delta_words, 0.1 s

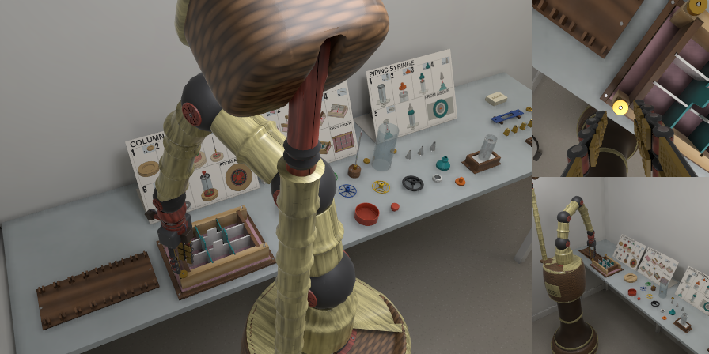R -241 1177 862, -1 100 0, 45 0 89, 35. Base. Camera 1317, 0 69 72, 100 0 0

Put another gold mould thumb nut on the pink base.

R right 1 up 8 near 1 tipaway 0 B500500500
